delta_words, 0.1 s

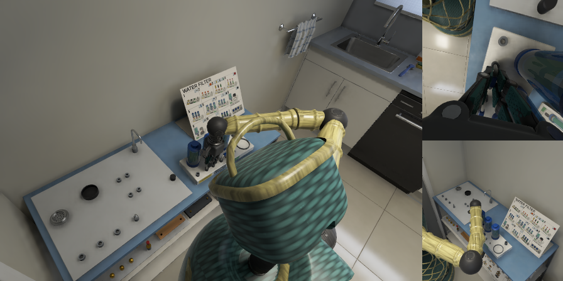R 104 898 691, 0 100 0, -64 0 77, 11. Camera 986, 8 73 67, 99 -11 0

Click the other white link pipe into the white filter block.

R down 3 close 11
